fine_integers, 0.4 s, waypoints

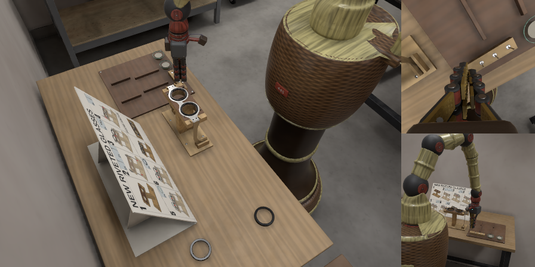R 444 -281 71, 1 -1 -100, -55 -83 0, 1. Base. Camera 860 465 858, -34 -49 -80, -83 56 1
44429,-28075,7115,30031,-9070,156,52,0,0,0

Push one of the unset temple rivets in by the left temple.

48763,-23686,19284,30043,-9079,112,27,-2,23,1
